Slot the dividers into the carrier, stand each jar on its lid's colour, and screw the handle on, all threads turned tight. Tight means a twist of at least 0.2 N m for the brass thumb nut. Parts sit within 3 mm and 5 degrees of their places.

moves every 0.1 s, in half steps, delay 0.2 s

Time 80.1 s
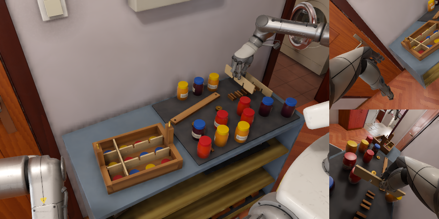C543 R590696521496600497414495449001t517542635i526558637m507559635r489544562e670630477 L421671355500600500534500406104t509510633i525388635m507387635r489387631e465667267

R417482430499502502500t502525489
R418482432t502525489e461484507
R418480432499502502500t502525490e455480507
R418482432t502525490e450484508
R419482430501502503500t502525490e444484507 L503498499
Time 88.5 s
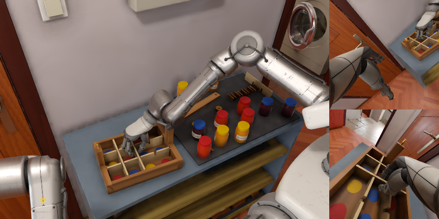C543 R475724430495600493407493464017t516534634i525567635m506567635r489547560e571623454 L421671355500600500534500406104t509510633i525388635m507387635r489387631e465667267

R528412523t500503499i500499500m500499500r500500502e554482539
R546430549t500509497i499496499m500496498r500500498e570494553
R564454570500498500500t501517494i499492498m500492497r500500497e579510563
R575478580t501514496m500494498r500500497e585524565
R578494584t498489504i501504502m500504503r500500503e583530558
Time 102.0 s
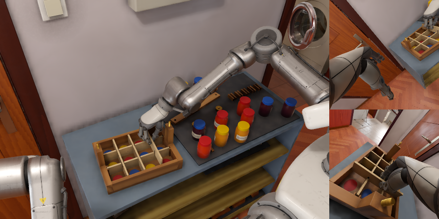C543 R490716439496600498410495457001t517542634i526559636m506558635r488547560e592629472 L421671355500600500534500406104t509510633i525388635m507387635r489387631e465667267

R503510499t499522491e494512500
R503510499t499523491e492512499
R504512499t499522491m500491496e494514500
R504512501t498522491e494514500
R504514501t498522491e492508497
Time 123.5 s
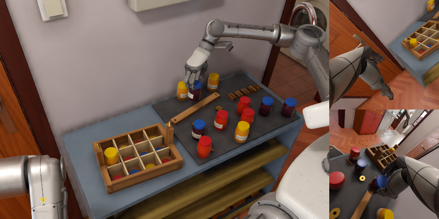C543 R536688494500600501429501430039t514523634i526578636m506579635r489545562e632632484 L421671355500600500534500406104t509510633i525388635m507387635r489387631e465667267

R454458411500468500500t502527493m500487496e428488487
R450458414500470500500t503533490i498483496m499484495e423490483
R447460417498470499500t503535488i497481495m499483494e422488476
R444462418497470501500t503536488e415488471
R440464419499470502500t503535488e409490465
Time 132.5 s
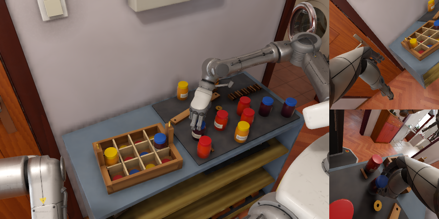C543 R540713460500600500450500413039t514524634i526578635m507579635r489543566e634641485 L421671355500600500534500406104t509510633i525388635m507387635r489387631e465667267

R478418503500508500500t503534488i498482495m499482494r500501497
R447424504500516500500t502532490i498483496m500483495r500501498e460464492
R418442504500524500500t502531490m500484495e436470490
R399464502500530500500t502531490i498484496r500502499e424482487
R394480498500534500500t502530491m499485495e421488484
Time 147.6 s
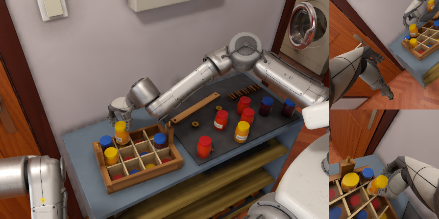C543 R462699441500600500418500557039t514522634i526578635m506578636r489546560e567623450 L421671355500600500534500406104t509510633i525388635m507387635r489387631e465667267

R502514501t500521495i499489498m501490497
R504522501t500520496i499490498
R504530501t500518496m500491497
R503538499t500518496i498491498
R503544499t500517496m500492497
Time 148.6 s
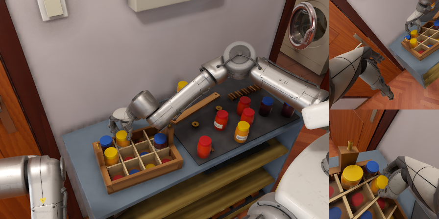C543 R461712441500600500418500557041t514521634i526578635m507578636r489546560e565632451 L421671356500600500534500406104t509510633i525388635m507387635r489387631e465667267

Rt500516497
Rt500516497
Rt500516497
Rt499492500i500505500m500504500
Rt498488500i499505501
Rt498488499i498506500
R504500499t499491499i499505500m500504500r500501500
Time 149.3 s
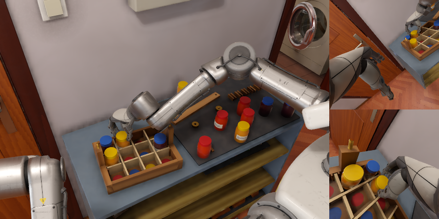C543 R461713441500600500418500557045t513518634i526580635m507579635r489546560e565632451 L421671355500600500534500406104t509510633i525388635m507387635r489387631e465667267

Rt500500499i500505500m500505500
Rt501504501i501504500
Rm500505500
Ri500501500m500503500
hold
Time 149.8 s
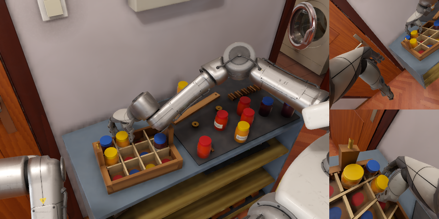C543 R462713441500600500418500557060t512510633i525587635m507585635r489547560e565632451 L421671355500600500534500406104t509510633i525388635m507387635r489387631e465667267

Rt500501500
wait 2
R508474503500498500500i501500500r500496511
R517450511500496500500
R541442528500492500500r500497508
R567448543500486500500r500500502e565456549
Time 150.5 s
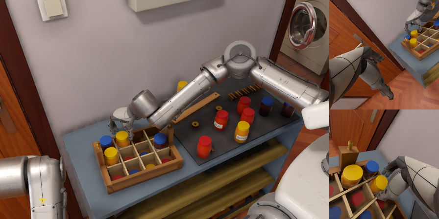C543 R462710442500600500417500556059t512513634i525588635m507588635r489544566e566631451 L420671355500600500534500406104t509510633i525388635m507387635r489387631e465667267

R585464554500484500500e581464559
R594482557498482499500e588478562
R599496557498480499500e593486559
R600502553498480499500
R602506547498480499500
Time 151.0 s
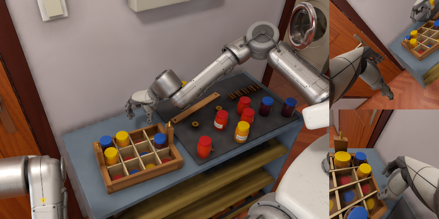C543 R481701454499600500411499545059t512513634i526588635m507588635r489543571e584621465 L421671356500600500534500406104t509510633i525388635m507387635r489387631e465667267

R605506544501480498500
R608506541501480498500e599492532
R608506537498480499500e600488523
R610506531498478499500
R611508527499478497500
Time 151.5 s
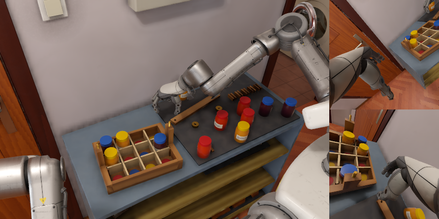C543 R509702466499600501404499527059t512513634i526588635m507588635r489543571e612620477 L421671355500600500534500406104t509510633i525388635m507387635r489387631e465667267

R611508523499480497500
R612508519498480499500
R613508515498480499500e594478487
R613508511499480497500
R609508505499480497500
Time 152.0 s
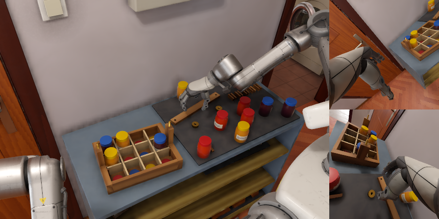C543 R538704473499600500400499508059t512513634i526588635m507588635r489543571e641618480 L421671355500600500534500406104t509510633i525388635m507387635r489387631e465667267

R604508501498482499500e583490477
R587508500500486500500e571502481
R564510500501490498500e547504487
R534508500499494497500e519500494
R511504498
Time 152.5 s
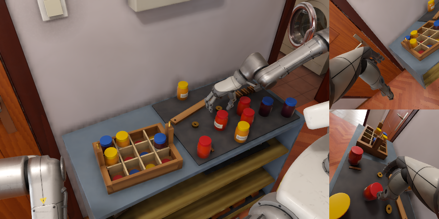C543 R563706474498600501400499493059t512513634i526588635m507588635r489543571e666615474 L421671355500600500534500406104t509510633i525388635m507387635r489387631e465667267

R503500499
hold
hold
R503504499
R502512501
R502524501
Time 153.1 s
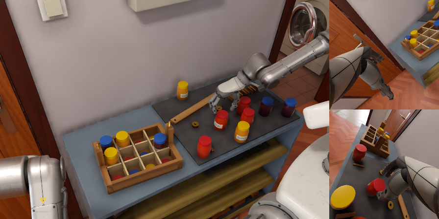C543 R566707474500600500400500491059t512513634i526588635m507588635r489543571e669615473 L421671355500600500534500406104t509510633i525388635m507387635r489387631e465667267

R503532499
R503526499
R503516499
hold
hold
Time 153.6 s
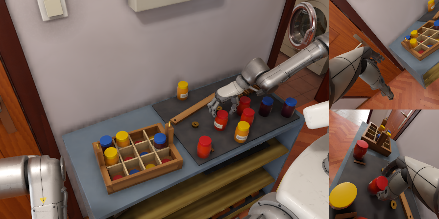C543 R566713474500600500400500491059t512513634i526588635m507588635r489543571e668619475 L421671356500600500534500406104t509510633i525388635m507387635r489387631e465667267

hold
Rt501503500i500496500m500496500
Rt501507500i500493500m500493500
Rt502510500i500490500m500490500
Rt502511500m500490500
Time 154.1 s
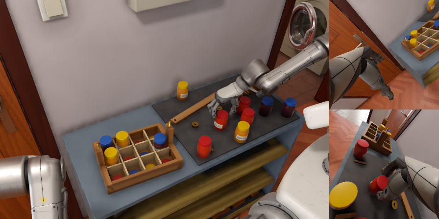C543 R566714474500600500400500491055t513515634i526586636m507586635r489543571e667619475 L421671355500600500534500406104t509510633i525388635m507387635r489387631e465667267

Rt501504500i500495500m500495500
Rt500506499m500497499
Rt502523494i498489497m500490496r500501498
Rt504538487i498482495m499482493r500500497
R502498501t504541485i497480494m499480492r500500497
R502496501t504541485i497478494m499478492r500500497
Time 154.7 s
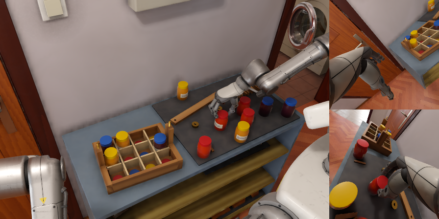C543 R566714474500600500400500491042t514521634i526578636m507579636r489543571e668619475 L421671355500600500534500406104t509510633i525388635m507387635r489387631e465667267

R503486499t504541485r500500497
R503472499t504540485r500500497
R501448498t504538487i498479495m500480493r500501497
R498420495t503535489i498481496m501482494r500501497
R486410480501498498500t502532490i498483496m501483495r500501497e497450480
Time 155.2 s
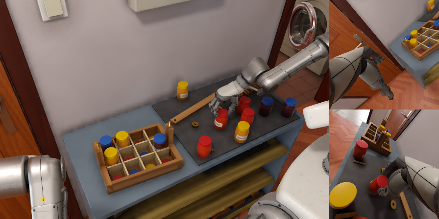C543 R566712474500600500400500491039t514523634i525578635m506578635r489543566e668618474 L421671356500600500534500406104t509510633i525388635m507387635r489387631e465667267

R467420456501496498500t502529492i498484496m500485495e475454487
R447440436500496500500t501525493i499486497m500486496r500501498e452462498
R434462425500494500500t501523494i499487497m500487496e430470506
R428478423500494500500t501522495i498488497m500488496r500502499e417478512
R426490422500494500500t501523494m499487496e410486512
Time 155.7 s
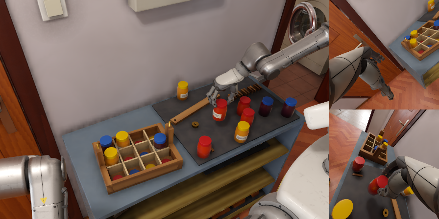C543 R559691466500600500401500489039t514523634i526578636m507579636r489545561e665606470 L421671355500600500534500406104t509510633i525388635m507387635r489387631e465667267

R425496424499494502500t501527493i498486497m499486496e404494512
R423498425499494502500t502531491i498485496m499485495e401500509
R420498428499492502500t502534489i498483495m500483494e396504505
R418500432499492502500t502534489e396508501
R415498435499494502500t502534489e395504492
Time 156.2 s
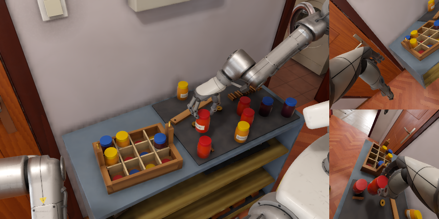C543 R538689446501600501401501483039t514522634i526577636m506578635r489547560e641602473 L421671355500600500534500406104t509510633i525388635m507387635r489387631e465667267

R414498437499494502500t502534489e394504483
R411498440499494502500t502534490e396504477
R410496442499494504500t502533490e398506472
R409498446499494504500t502532490i498484496m499484494e400506464
R406498449499494502500t502530491i498485496m499485495
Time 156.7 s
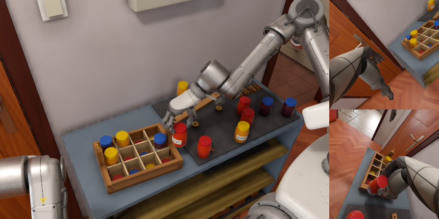C543 R517689430501600501403501478039t514522634i526577635m507578635r489547560e612602469 L421671355500600500534500406104t509510633i525388635m507387635r489387631e465667267

R403498452499494502500t502529492
R404496455501494503500t501528492i498486496
R402498458501494503500t501528492m500486495e411522447
R401502462501494504500t501528493i498486497e413534447
R402510465501494504500t502530492m500485495e418548451
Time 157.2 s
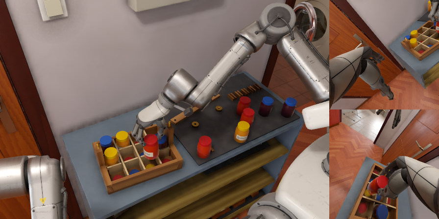C543 R491689415501600500404501472039t514522634i526577635m506578635r489547560e586604457 L420671355500600500534500406104t509510633i525388635m507387635r489387631e465667267

R406524470499494502500t502532491i498484497m500484495e419566454
R425534479499496502500t502532491
R453540487t502530491i498485496m500485495
R480532497501498504500t501529492
R495514502t501528492i497486496m499486495
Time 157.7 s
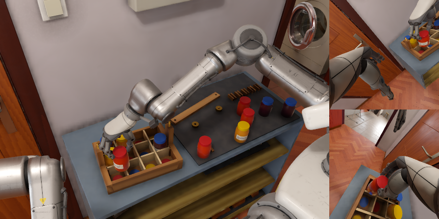C543 R463694405502600500406501466039t514522634i527577636m507578635r489547560e566616444 L420671355500600500534500406104t509510633i525388635m507387635r489387631e465667267

R501500503501500503500t501527493i497487497
Rt501528493
Rt502530491i498485496m500485495
R503504499t501526493i499487497m500487496
R502512501t500523494i499489497m500489496
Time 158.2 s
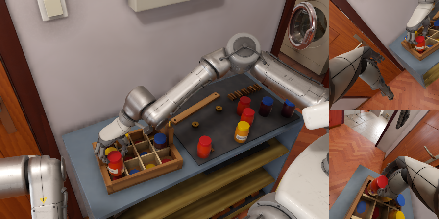C543 R460699404500600500406500465040t514522634i526577636m506578635r489547560e563620443 L421671355500600500534500406104t509510633i525388635m507387635r489387631e465667267

R502520501t500521495i499490498m500490497
R504524501t500519496
R504532499t500518496i499491498m500491497e489518494
R504542499t500517496e488524493
R503540499t500517497m500492498e487528495
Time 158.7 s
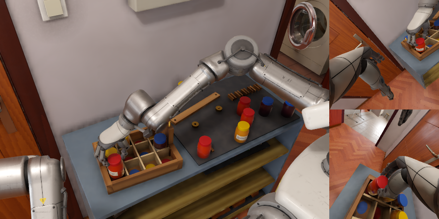C543 R460703404500600500406500465040t514522634i526577636m506578635r489547560e562623443 L421671355500600500534500406104t509510633i525388635m507387635r489387631e465667267

R503530499t500517497i498492498e491524497
R504518501t500516497
R504510499t500516497i499493499
Rt500516497
R504502499t500516497
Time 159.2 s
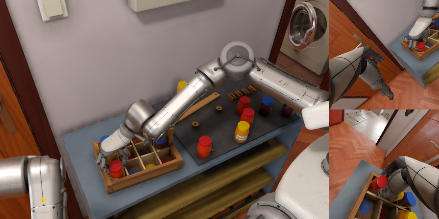C543 R460713404500600500406500465040t514521634i526577635m507578635r489547560e560627442 L421671355500600500534500406104t509510633i525388635m507387635r489387631e465667267

Rt500516497
Rt500516497
Rt500516497
Rt498488499i499505500m500504500
hold
Rt498488499i498506500
Ri500506500m500504500
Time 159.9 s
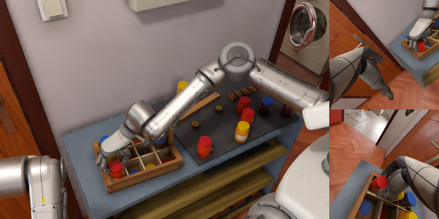C543 R460713404500600500406500465042t514520634i526578636m507579635r489547560e560627442 L421671355500600500534500406104t509510633i525388635m507387635r489387631e465667267

R504498499t500501501i500505500m500505500
Rt501504501i501505500m500505500
Ri500503500m500504500
hold
hold
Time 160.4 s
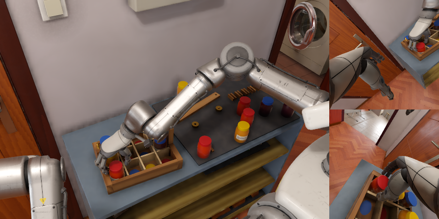C543 R460713404500600500406500465060t512511634i525588636m507587635r489547560e560627442 L421671355500600500534500406104t509510633i525388635m507387635r489387631e465667267

Rt500501500
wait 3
R506474500i501500500r500497508
R513452500
R535440508500498500500
R561442520500494500500r500499505e545452535
R581458529500492500500e558454546
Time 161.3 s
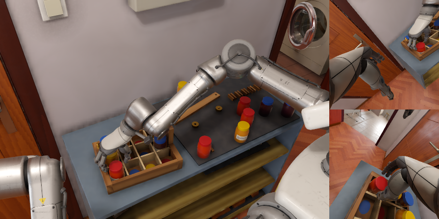C543 R460708405500600500406500466059t512513634i526588636m507588635r489544566e561624443 L420671355500600500534500406104t509510633i525388635m507387635r489387631e465667267

R594478534500492500500e566464552
R598494535498492499500e568478554
R600502536499492497500e570484553
R600508536499490497500e569490550
R600510536501490498500
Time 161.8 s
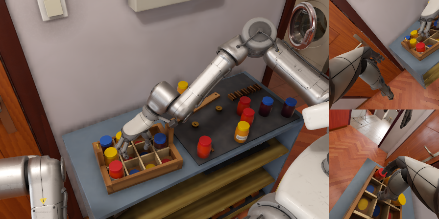C543 R481699412499600500409499460059t512513634i526588636m507588635r489543571e578612455 L421671355500600500534500406104t509510633i525388635m507387635r489387631e465667267

R600510536501492498500
R602512535499492497500
R600512534499490497500e578494532
R600510534501490498500e578488526
R600510534501492498500e579490522
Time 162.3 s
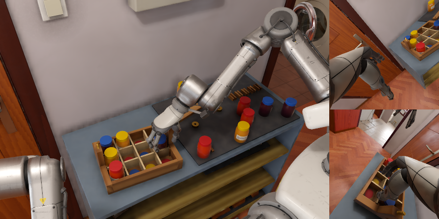C543 R506702422499600500412500453059t512513634i526588636m507588635r489543571e599611469 L421671355500600500534500406104t509510633i525388635m507387635r489387631e465667267

R600512534498492499500e579488516
R596514535499492497500e575486510
R590512533501492498500e570488506
R574512525501492498500e554496504
R554512515499494497500e537498503
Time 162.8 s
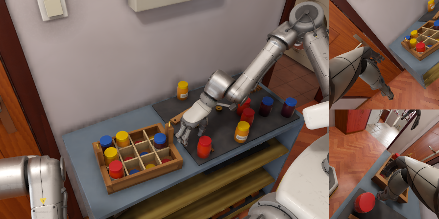C543 R532704432499600500416499446059t512513634i526588636m507588635r489543571e623609475 L421671355500600500534500406104t509510633i525388635m507387635r489387631e465667267

R530508506
hold
R504500499
hold
hold
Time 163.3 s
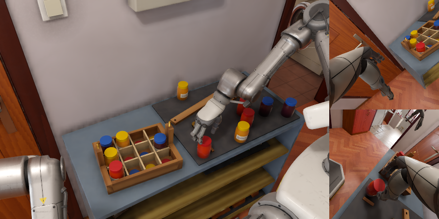C543 R543707436500600500418500442059t512513634i526588636m507588635r489543571e632608476 L421671355500600500534500406104t509510633i525388635m507387635r489387631e465667267

hold
hold
R503500499
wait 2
R502506501
R502514501
R502524501
